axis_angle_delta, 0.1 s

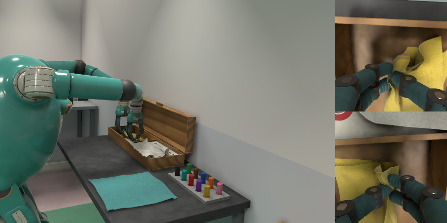R 532 42 47, 1 2 -100, -100 0 -1, 0, tips 0 -8 146, 12 2 147, -12 4 146. L 530 208 46, 2 -1 -100, 100 0 2, 0, tips 0 8 146, 12 -5 147, -12 -5 148. Base. Camera -88 -1377 508, 49 85 -19, 87 -48 6

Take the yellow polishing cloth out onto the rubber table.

right position: 0.6 -0.1 1.7; rotation: -0.96 0.17 -0.23 0.2; gripper: 0.0; thumb: 0.0 2.7 -1.5; index: 0.0 -2.2 -1.2; middle: 0.0 -1.9 -1.0
left position: 0.6 0.1 1.7; rotation: 0.43 0.79 0.44 0.1; thumb: 0.0 -2.7 -1.6; index: 0.0 2.2 -1.2; middle: 0.0 2.3 -1.3
base: 0.0 0.0 0.0
